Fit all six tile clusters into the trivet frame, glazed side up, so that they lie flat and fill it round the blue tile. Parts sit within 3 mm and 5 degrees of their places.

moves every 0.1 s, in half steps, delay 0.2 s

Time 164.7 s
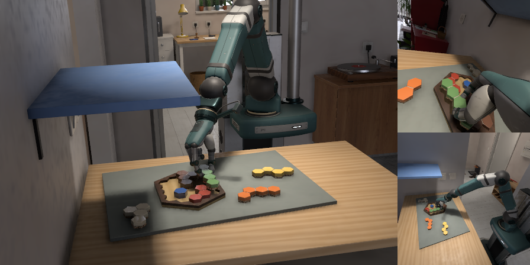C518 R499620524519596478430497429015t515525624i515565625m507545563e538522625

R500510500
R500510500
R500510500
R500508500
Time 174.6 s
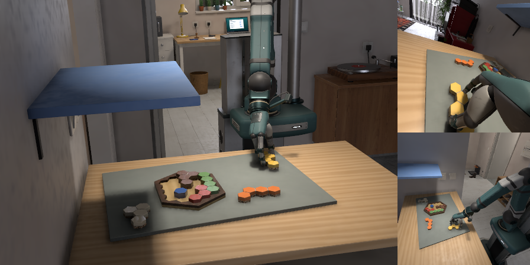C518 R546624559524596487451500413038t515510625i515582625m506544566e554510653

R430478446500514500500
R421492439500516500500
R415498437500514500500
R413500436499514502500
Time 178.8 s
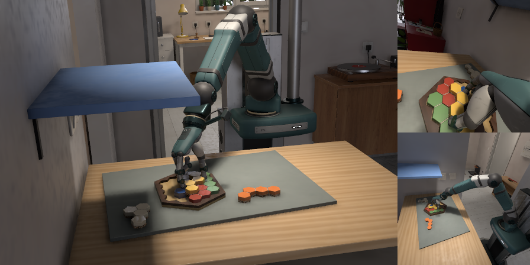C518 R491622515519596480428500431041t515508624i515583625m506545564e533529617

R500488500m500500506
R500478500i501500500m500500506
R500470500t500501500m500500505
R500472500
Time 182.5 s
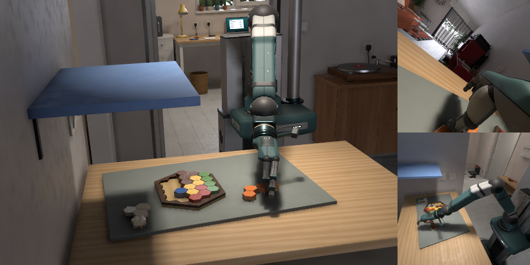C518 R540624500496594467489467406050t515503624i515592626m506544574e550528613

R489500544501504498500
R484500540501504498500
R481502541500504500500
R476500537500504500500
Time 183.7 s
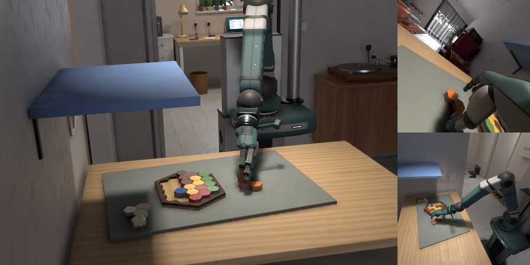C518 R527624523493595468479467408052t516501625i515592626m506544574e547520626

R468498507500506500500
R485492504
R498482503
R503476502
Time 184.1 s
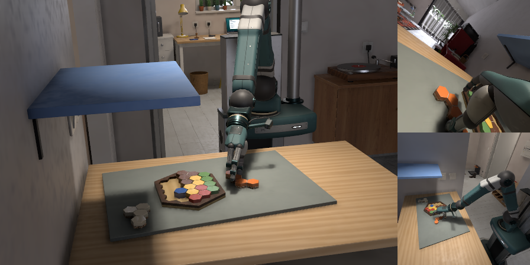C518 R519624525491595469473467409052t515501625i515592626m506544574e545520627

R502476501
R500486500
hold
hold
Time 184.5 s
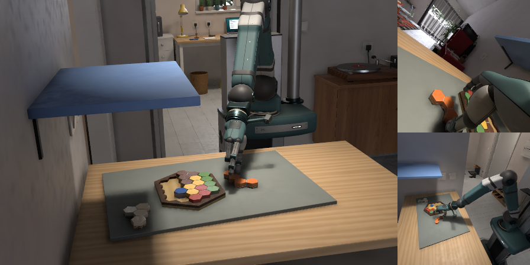C518 R519619525491594469473467409052t515501625i515592626m506544574e546518630

hold
R499500502502502497500t500504500i500496500
R498500503506506492500
R498502506509512484500t500504500i499496500
R498502506512516476500t500504500i500496500
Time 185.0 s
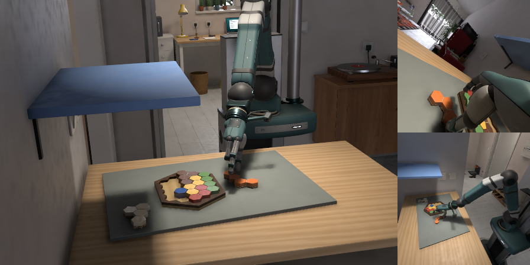C518 R519619526492595470472469409049t515503625i515590626m506544574e546518631

R497504508514520473500t500504500i500496500
R496504509516520474500t500504500i500496500
R495506511516522474500t500504500i500496500
R496508509515522476500i500495500
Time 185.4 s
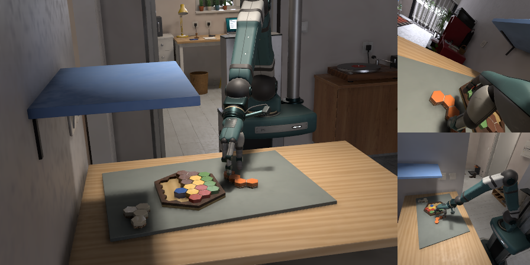C518 R519620527505597478457483412042t515508625i515585626m506544574e545518631

R497518508511518481500t500503500i500495500
R497524505508512489500t500503500i500495500
R498528503t500503500i500495500
R499526502t500503500i500495500
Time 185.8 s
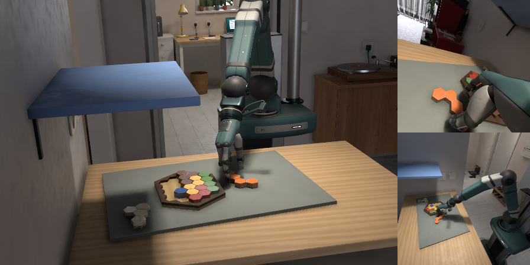C518 R519622530518597486443499418036t515511625i515580626m506544574e545518630

R500514500500500500500t500504500i500495500
R500504500t500504500i500494500
Rt500504500i500494500
Rt500504500i500494500
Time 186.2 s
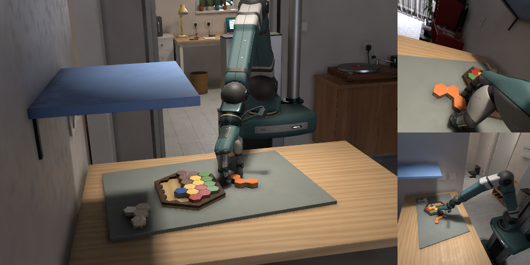C518 R519626530519597487442500418029t515515625i515574626m506544574e544520627

Rt500505500i500494500
Rt500505500i500494500
Rt500505500i500499500
Rt500505500
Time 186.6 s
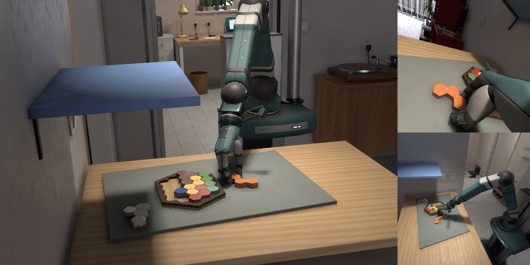C518 R519626530519597487442500418021t515520625i515567626m506544574e544520627

R500500500500496503500t500501499i500497499
R501500498504492505500t500504499i500493499m500500499
R501500498504490505500t500503499m500500497
R501500498504492505500
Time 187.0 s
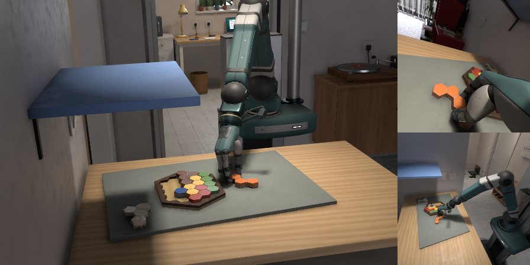C518 R519627530518598488444500417017t515523624i515566626m506544574e544520627

R501500498502494504500m500500497
Ri501496499m500500497
R500500500500500500500
hold
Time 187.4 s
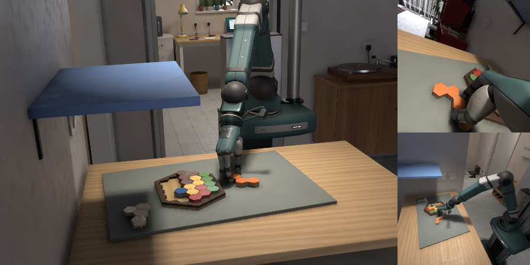C518 R519627530515598491448500414017t515522624i515564626m506544570e544520626

Rt501507499i501494498
Rt501514497i501488496m500500499
R500498500t502522494i503481493m500500498
R500488500t502524493i503479492m500500497
R497474498i504478492m500500497
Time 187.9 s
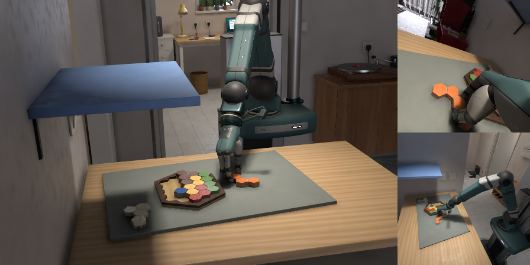C518 R519627530516598491448500415016t515522624i515564625m507544569e544520626

R481458492500504500500m500500497
R463450483498508499500m500501498
R438460473498512499500m500501498
R419478462498514499500
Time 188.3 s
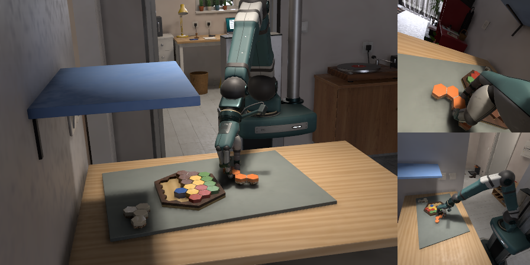C518 R518622529516598491447500415015t515524624i516563625m507544565e544519628

R406492456498516499500
R402498458498516499500
R404500459498514499500
R407502461498514499500
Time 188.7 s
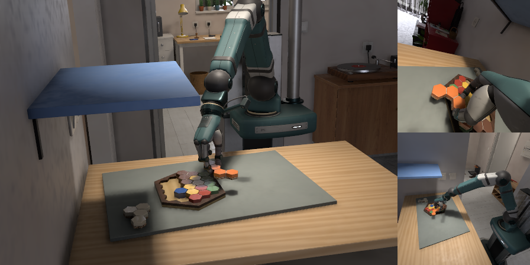C518 R502616521516598488439500421015t515524624i516564625m507545563e539522624

R413506463498512499500
R424508469497510500500
R449510479497508500500
R471512489
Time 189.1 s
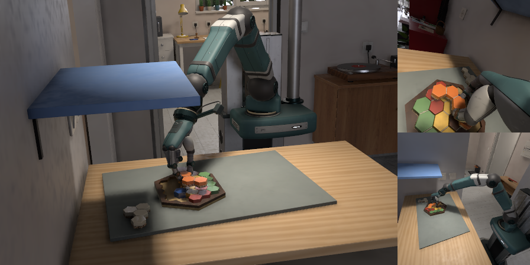C518 R483617513516598486431501427015t515524624i516564625m507545563e530531615

R486508495
R494502498
R497500500
hold
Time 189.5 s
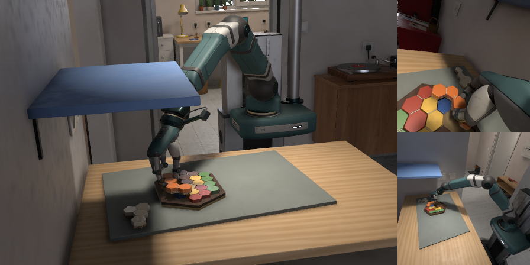C518 R475619509515598485429500430015t515524624i516564625m507545563e526536612

hold
hold
R500502500498502499500t504522494
hold
R497504500498504499500
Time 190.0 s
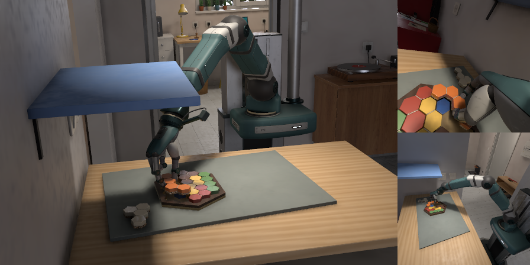C518 R475619509515598485429500430015t515524624i516564625m507545563e526536612

R497504500498504496500
R497504500
R498504499498502499500
R500504500
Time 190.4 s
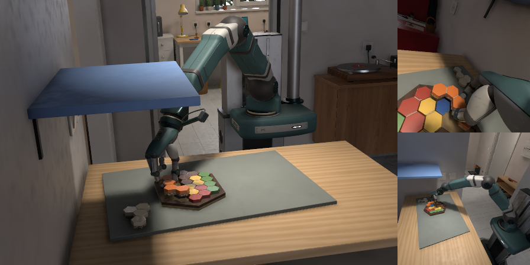C518 R474620509516597483427500432015t516524624i516563625m507545563e525536612

R500504500500500500500
R500504500
R500508500
R500510500
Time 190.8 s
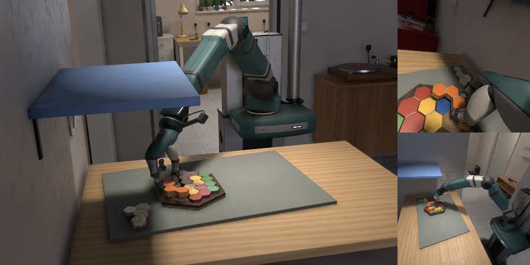C518 R474621509516597483426500432015t516524624i516563625m507545563e525537611

R500508500
R500506500
R502506501
R500506500
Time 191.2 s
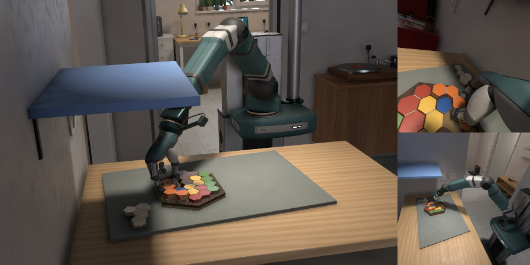C518 R474623509516597483426500432015t516524624i516563625m507545563e525537611

R500504500
R500504500
R500502500
hold
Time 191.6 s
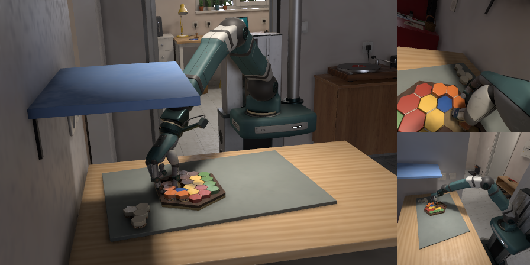C518 R474624509516597483426500432015t516524624i516563625m507545563e525538611

hold
R500500500
R500498500502498501500
R500498500500496503500
R500496500500496503500
R500496500500496503500
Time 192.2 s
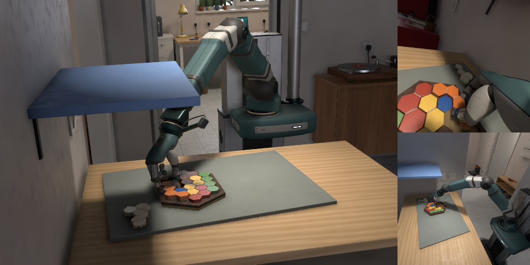C518 R474624509516597483427500431015t516524624i516563625m507545563e525538611

R500498500502498501500
hold
R500502500
hold
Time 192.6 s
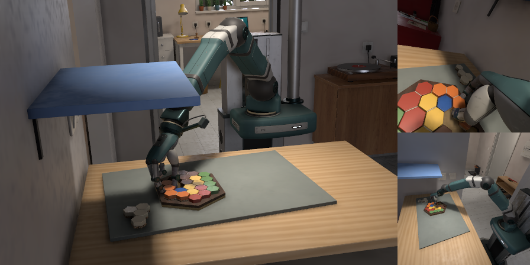C518 R474624509515598484429499430015t516524624i516563625m507545563e525538611

R500502500
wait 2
Rt501512498i501489497
Rt500501500i500499500
Rt500498500i500502500
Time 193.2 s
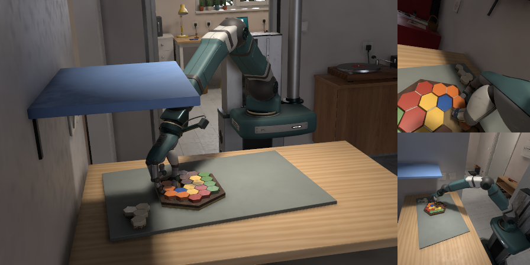C518 R474624509515598484429499430015t516524624i516563625m507545563e525538611

R501498498t500496500i500504500
R501488498t500496500i500508500m500499503
R498476496498502499500i500508500m500500506
R486468475493508495500t499501500i499505500m500500506
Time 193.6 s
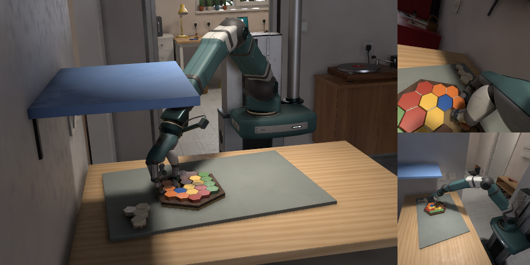C518 R474624509515598484429499430019t516521624i516566626m507545563e525538611

R471470450489516492500m500500506
R460484428484522488500m500499505
R454496419480526486500m500499504
R453504420480524486500t500501500
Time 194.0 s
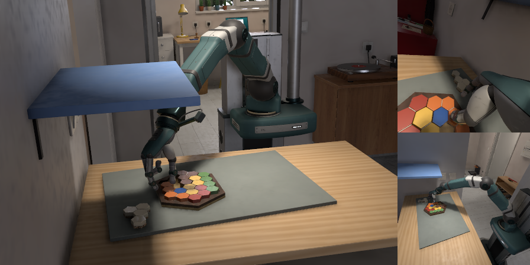C518 R471618504517596479425499434024t515520624i515573626m507544570e524540609

R458510431482522487500
R470514452487516491500m500500501
R482516470492510494500
R490508486
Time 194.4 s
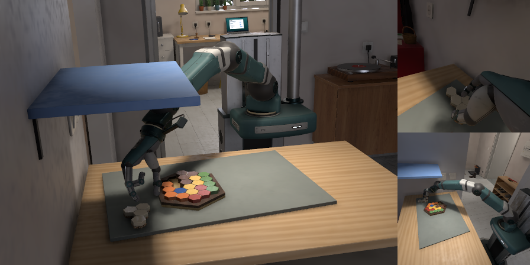C518 R462618487521591464414500448022t515521624i515573625m507543573e518557599

hold
hold
hold
R500512500t500496500i500504500
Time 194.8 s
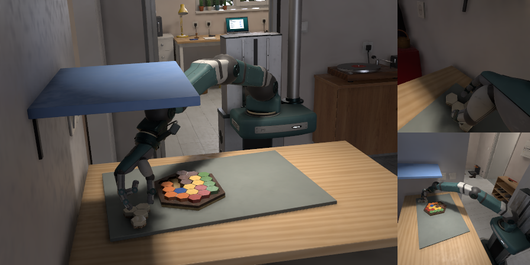C518 R460620483522589460412500452022t515521624i515573625m507543574e516565597

R499526502
R499530502i500503500
R499526502
R500518500
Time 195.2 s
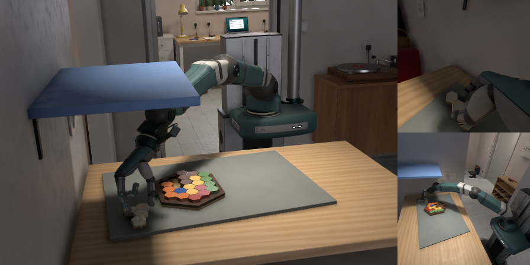C518 R460623483522589460412500452026t515519624i515576626m507543574e516565597

hold
hold
hold
Rt500506500i500495500
